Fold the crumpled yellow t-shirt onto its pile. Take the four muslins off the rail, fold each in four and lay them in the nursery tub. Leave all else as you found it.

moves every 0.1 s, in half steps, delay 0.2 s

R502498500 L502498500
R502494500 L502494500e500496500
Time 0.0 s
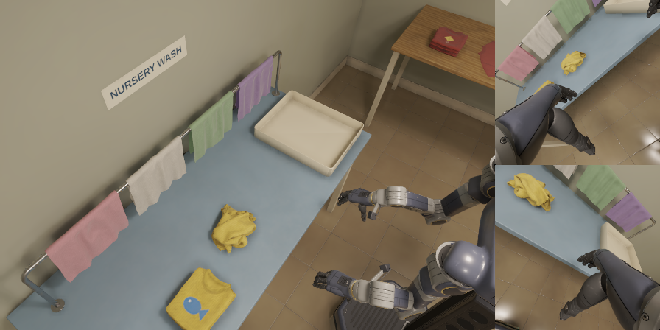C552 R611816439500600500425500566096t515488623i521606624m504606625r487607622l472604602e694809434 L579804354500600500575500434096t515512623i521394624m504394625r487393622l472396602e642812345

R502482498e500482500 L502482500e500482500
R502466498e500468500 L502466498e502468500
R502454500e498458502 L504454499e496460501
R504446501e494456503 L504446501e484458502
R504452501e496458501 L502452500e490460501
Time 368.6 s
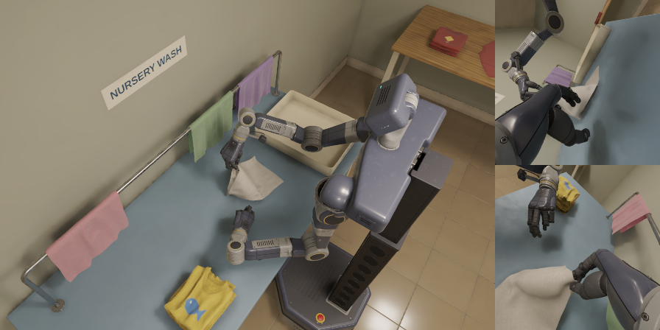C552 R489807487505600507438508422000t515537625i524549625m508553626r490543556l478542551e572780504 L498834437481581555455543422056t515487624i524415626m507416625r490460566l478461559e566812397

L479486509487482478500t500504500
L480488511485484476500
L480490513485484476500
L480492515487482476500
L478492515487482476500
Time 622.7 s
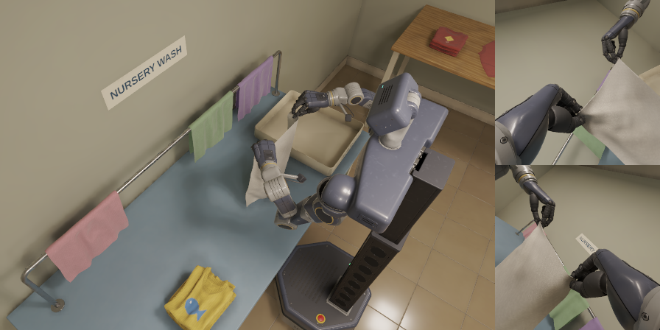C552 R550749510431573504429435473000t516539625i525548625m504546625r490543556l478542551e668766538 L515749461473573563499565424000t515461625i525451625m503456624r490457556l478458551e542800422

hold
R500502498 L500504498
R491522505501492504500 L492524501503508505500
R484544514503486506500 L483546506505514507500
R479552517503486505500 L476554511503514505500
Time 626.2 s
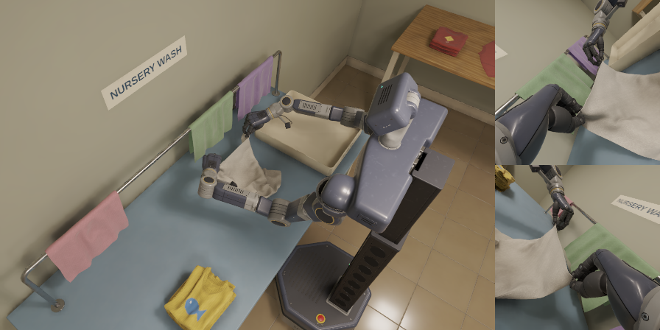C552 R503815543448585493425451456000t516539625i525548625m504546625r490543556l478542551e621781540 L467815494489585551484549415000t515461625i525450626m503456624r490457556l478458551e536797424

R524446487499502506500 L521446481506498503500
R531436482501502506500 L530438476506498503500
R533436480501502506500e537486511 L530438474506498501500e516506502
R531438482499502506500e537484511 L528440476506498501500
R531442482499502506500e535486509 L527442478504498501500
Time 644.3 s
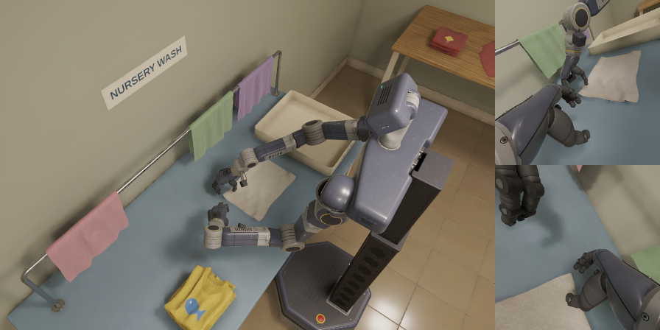C552 R480846480507600500400507495051t515514624i524580625m506580625r490541566l479540559e575777510 L482831435518595526513524404057t515489624i524417625m506417625r490460566l479461560e545806403

L502498502500498500500
hold
L502498500500500500500
hold
hold
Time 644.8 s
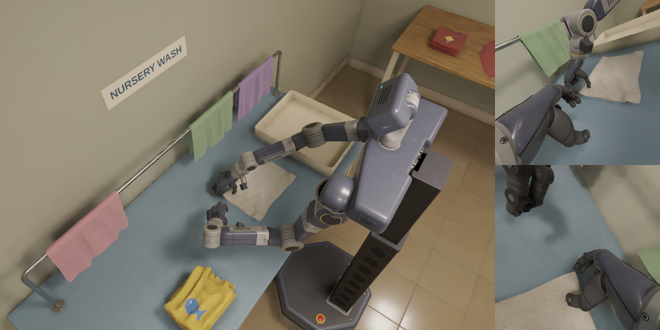C552 R480849480507600500400507495051t515514624i524580625m506580625r490541566l479540559e575778509 L481831436519595526514524404057t515489624i524417625m506417625r490460566l479461560e545806403

hold
R504498501 L504498501
R505498505
R511500510
R511500510
R507500505
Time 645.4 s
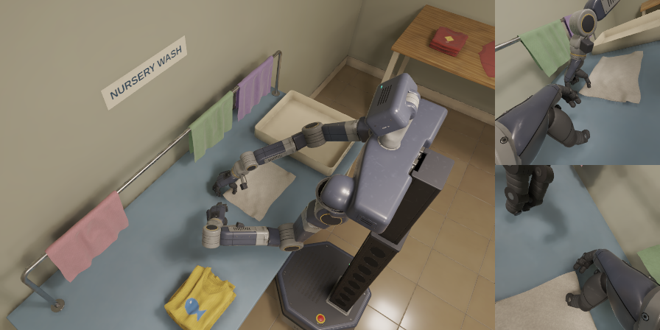C552 R480849481507600500400507496051t515514624i524580625m506580625r490541566l479540559e575779510 L481831436519595526514524404057t515489624i524417625m506417625r490460566l479461560e545806403

hold
hold
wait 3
R504498503
hold
R504498501
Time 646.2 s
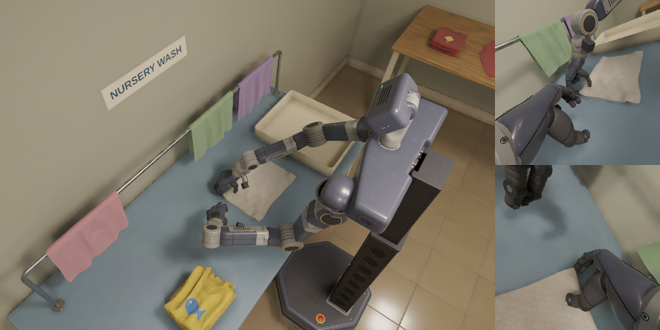C552 R481849482507600500400507495051t515514624i524580625m506580625r490541566l479540559e576779510 L481831436519595526514524404057t515489624i524417625m506417625r490460566l479461560e545806403

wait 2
Rt500505500i500496500m500496500
Rt500506500i500495500m500495500
Ri500495500m500495500
Rt500504500i500495500m500495500
Rt500503500i500495500m500495500
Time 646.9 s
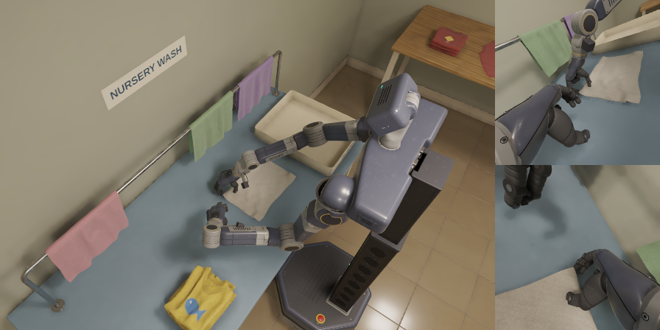C552 R481849482507600500400507495043t515518624i524576625m506576625r490541566l479540559e576779511 L481831436519595526514524404057t515489624i524417625m506417625r490460566l479461560e545806403

Rt500503500i500495500m500495500
Rt500503500i500495500m500495500
Rt500503500i500495500m500495500
Rt500504500i500495500m500495500
Rt500504500i500495500m500495500
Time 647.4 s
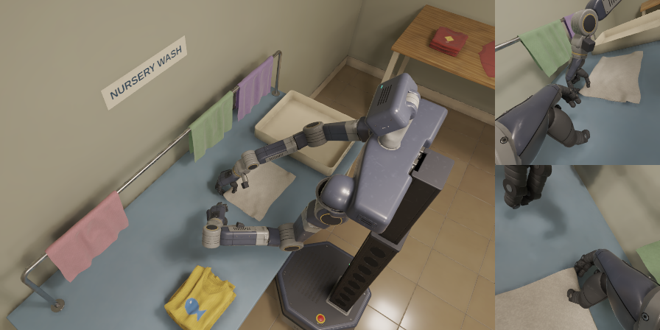C552 R481849482507600500400507495031t515523624i524568625m506568625r490541566l479540559e576779511 L481831436519595526514524404057t515489624i524417625m506417625r490460566l479461560e545806403

Rt500504500i500495500m500495500
Rt500504500i500495500m500495500
Rt500504500i500494500m500495500
Rt500504500i500494500m500495500
Rt500504500i499494500m500495500
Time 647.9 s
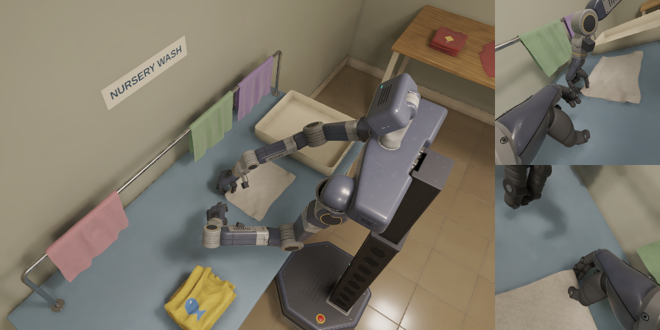C552 R481849482507600500400507495017t515528624i524561626m506560625r490541566l479540559e576779511 L481831436519595526514524404057t515489624i524417625m506417625r490460566l479461560e545806403

Rt500505500i499494500m500495500
Rt500505500i500494500m500495500
Rt500505500i500493499m500495500
Rt500506500i500493498m500495500
Rt500507499m500494499
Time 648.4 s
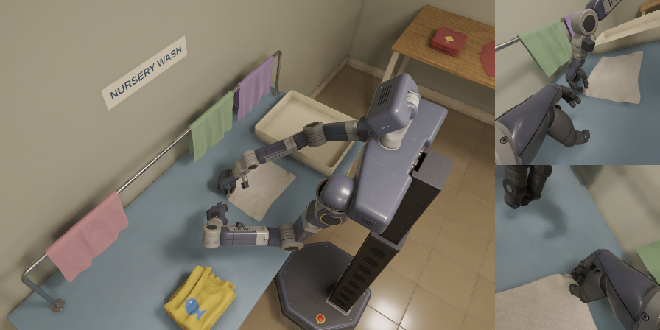C552 R481849482507600500400507495004t515534625i524553626m506553626r490541566l479540559e576779511 L481831436519595526514524404057t515489624i524417625m506417625r490460566l479461560e545806403

Rt500504499i499498499m500498499
Rt501511497i498495498m500495497r500500499
Rt501516495i497492497m499492496r500500497l500500498
Rt501519494i497490496m499491495
Rr500500497l501500497
Rm499491495r500500497
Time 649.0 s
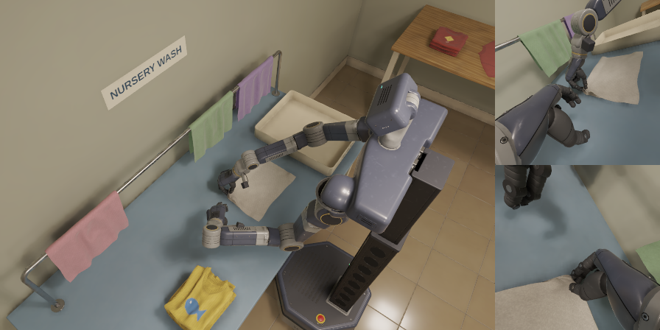C552 R481849482507600500400507495000t515535625i525550626m506551626r490541564l479540558e576779511 L481831436519595526514524404057t515489624i524417625m506417625r490460566l479461560e545806403

Rr500500497l501501498
R504500501r500500497l500500498
Rr500500497l500500498
Rl500500498
Rr500501498l500501498
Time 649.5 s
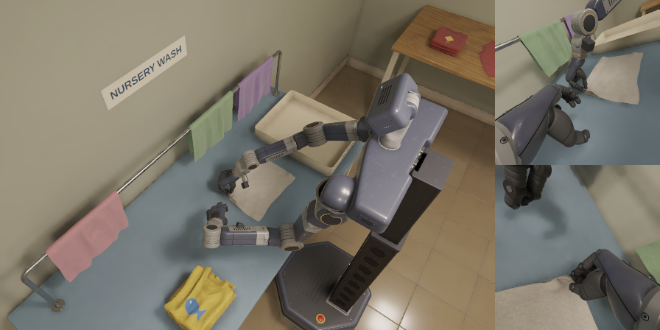C552 R482849482507600500400507495000t515535625i526549625m506551626r490540560l479540554e576779511 L481831436519595526514524404057t515489624i524417625m506417625r490460566l479461560e545806403

Rl500501498
R502502502r499501498
Rr499501499l500501499
R504500501
Rr500502499
hold
R502496500
R504480501e497488510
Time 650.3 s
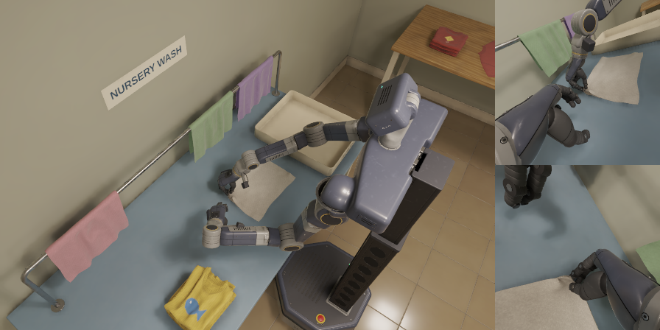C552 R482849482507600500400507495000t515535625i526549625m506551626r490543556l478542551e576779511 L481831436519595526514524404057t515489624i524417625m506417625r490460566l479461560e545806403

R504460501
R504450503
R504450503
R506450501
R506450501
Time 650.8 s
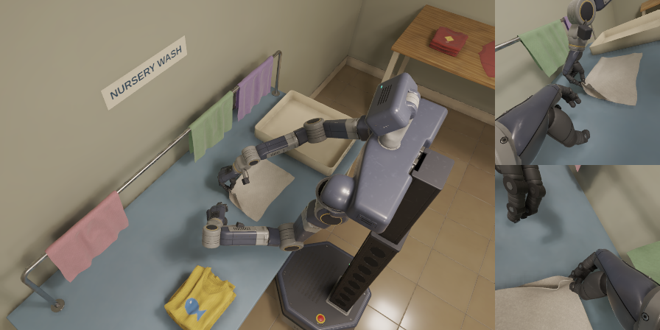C552 R482840482507600500400507495000t515536625i525548625m506548625r490543556l478542551e577776515 L481831436519595526514524404057t515489624i524417625m506417625r490460566l479461560e545806403

R506450503
R508452503
R508452501498500502500
R508450503494498503500e505486521
R509450505491498505500e507488523
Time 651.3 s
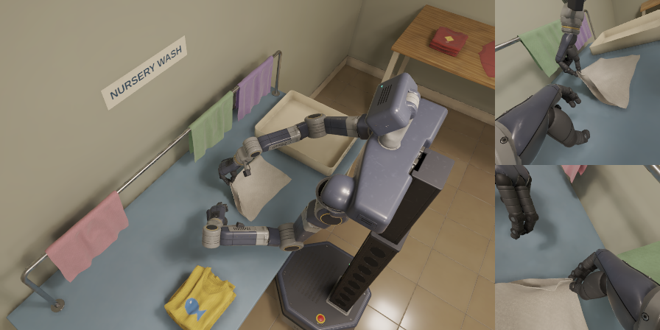C552 R483826482506600499400506495000t515536625i526548625m506548625r490543556l478542551e577774519 L481831436520595526514524404057t515489624i524417625m506417625r490460566l479461560e545806403

R509452505491498505500e509492519
R510452503493498505500e510494517
R512452504493498505500e510494517
R512452504491500505500e510494516
R512452504491500505500
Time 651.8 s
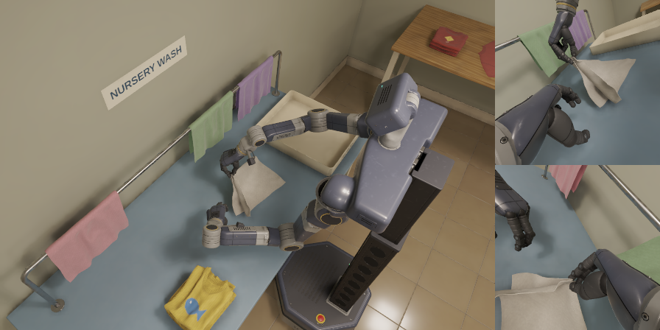C552 R485813483501600492400501493000t515536625i526548625m506547624r490543556l478542551e580771525 L481831436520595526514524404057t515489624i524417625m506417625r490460566l479461560e545806403

R513452506493498505500
R513456506494498503500
R510472503
hold
hold
